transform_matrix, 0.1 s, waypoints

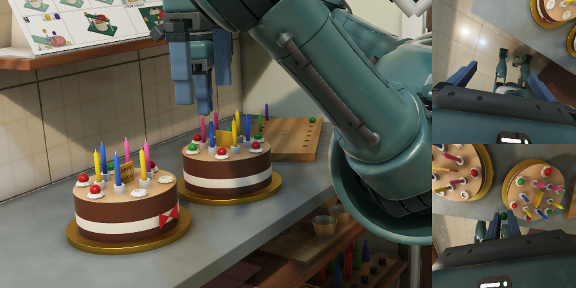R 448 -134 188, 0 0 -100, 17 -99 0, 16. L 307 173 287, 0 0 -100, 0 -100 0, 110. Base. Camera -16 891 427, 39 -88 -27, -92 -38 -6
right matrix: 0.986 0.166 0.003 0.448 0.166 -0.986 -0.004 -0.134 0.002 0.005 -1.000 0.188; gripper: 0.016
left matrix: 1.000 -0.001 0.001 0.307 -0.001 -1.000 0.000 0.173 0.001 0.000 -1.000 0.287; gripper: 0.110
base: 0.000 0.000 0.000

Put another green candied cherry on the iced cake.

right matrix: 0.985 0.174 0.002 0.458 0.174 -0.985 0.003 -0.082 0.003 -0.002 -1.000 0.170; gripper: 0.014
left matrix: 1.000 -0.001 0.000 0.307 -0.001 -1.000 0.000 0.173 0.000 0.000 -1.000 0.287
